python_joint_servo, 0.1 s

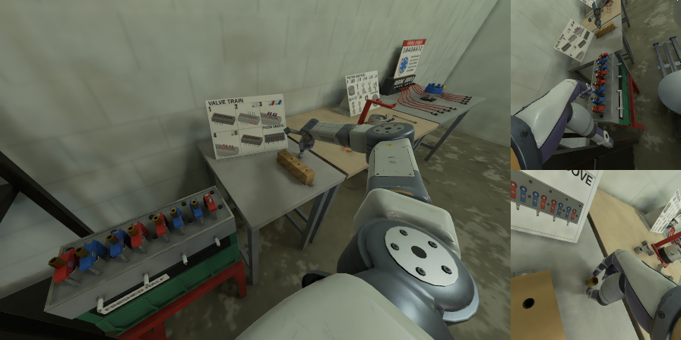R joints 89 74 -112 58 70 -44 56, 540 -732 22, 0 0 -100, 58 -82 0, 15, tips 15 25 124, 15 68 126, 7 43 74, -10 40 66, -22 39 60. L joints 65 64 -21 112 113 -101 -18, 410 284 320, 1 0 -100, -34 94 0, 96, tips 15 12 123, 21 -106 124, 4 -106 125, -13 -107 122, -28 -104 102. Torso joints 629. Base. Head -40 40. Camera 115 -55 550, 59 -49 -65, -64 -77 0
right.servo_j([1.553, 1.285, -1.952, 1.021, 1.224, -0.775, 0.972])
right.gripper.move(0.015)
right.move_thumb(0.015, 0.025, 0.124)
right.move_index(0.015, 0.068, 0.126)
right.move_middle(0.007, 0.043, 0.074)
right.move_ring(-0.010, 0.040, 0.066)
right.move_little(-0.022, 0.039, 0.060)
left.servo_j([1.134, 1.121, -0.368, 1.958, 1.974, -1.770, -0.307])
left.gripper.move(0.096)
left.move_thumb(0.015, 0.012, 0.123)
left.move_index(0.021, -0.106, 0.124)
left.move_middle(0.004, -0.106, 0.125)
left.move_ring(-0.013, -0.107, 0.122)
left.move_little(-0.028, -0.104, 0.102)
torso.move(0.629)
base.move(0.000, 0.000, 0.000)
head.move(-0.695, 0.701)

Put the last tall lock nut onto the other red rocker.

right.servo_j([1.552, 1.284, -1.952, 1.020, 1.225, -0.774, 0.972])
right.gripper.move(0.010)
right.move_thumb(0.015, 0.030, 0.124)
right.move_index(0.015, 0.062, 0.126)
right.move_middle(0.007, 0.043, 0.073)
right.move_little(-0.021, 0.039, 0.059)
